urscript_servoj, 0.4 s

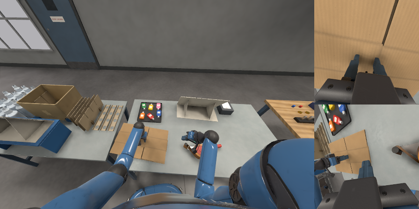R joints 29 -12 123 34 -98 4, 411 -256 186, 42 41 -81, -29 -79 -55, 0. L joints -20 20 64 0 -84 1, 520 52 26, 0 -1 -100, -33 -94 0, 39. Torso joints 744. Base. Head -9 47. Camera 106 -13 910, 67 -11 -73, -16 -99 0
servoj([0.5048, -0.2022, 2.1443, 0.6013, -1.7086, 0.0771]) # right
rq_move(255) # right
servoj([-0.3534, 0.3459, 1.1162, 0.0049, -1.4583, 0.0162]) # left
rq_move(148) # left
set_torso([0.744])
set_base([0.000, 0.000, 0.0000])
set_head([-0.1596, 0.8217])

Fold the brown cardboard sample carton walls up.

servoj([0.5054, -0.2040, 2.1489, 0.6014, -1.7103, 0.0777]) # right
servoj([-0.3323, 0.3216, 1.2235, 0.0018, -1.5437, -0.0031]) # left
rq_move(147) # left
set_base([0.000, 0.000, 0.0005])
